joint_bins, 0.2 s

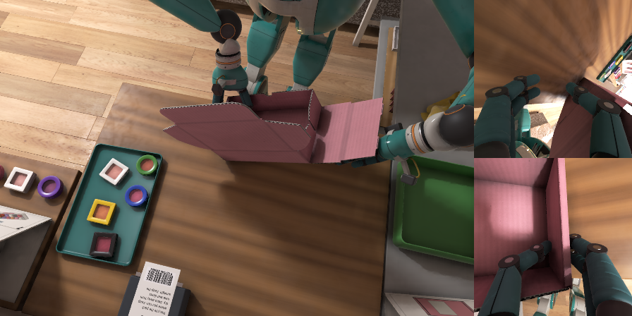R joints 110 38 -110 120 -138 53 30, 431 19 28, 41 28 -87, 19 -96 -22, 3, tips 0 -9 142, 12 13 146, -12 10 145. L joints 21 59 10 108 -90 86 -24, 441 321 96, 22 -57 -79, 63 -54 56, 40, tips 0 29 145, 12 -28 147, -12 -28 146. Torso joints 443. Base. Camera 822 241 817, -34 -19 -92, -46 89 -1

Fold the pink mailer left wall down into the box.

128 128 128 128 128 128 128 0 128 128 128 128 128 128 128 128 128 132 129 125 144 112 127 108 82 128 128 128 128 128 128 128 128 128 128 128 128 128
